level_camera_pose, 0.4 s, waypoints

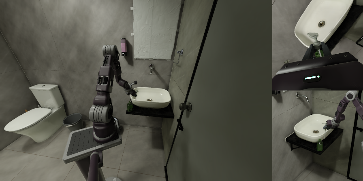R -17 454 794, 30 72 62, 67 31 -68, 33. Camera 683, 0 46 89, 100 0 0
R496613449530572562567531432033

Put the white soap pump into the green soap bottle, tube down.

R484612461544550575586500450027
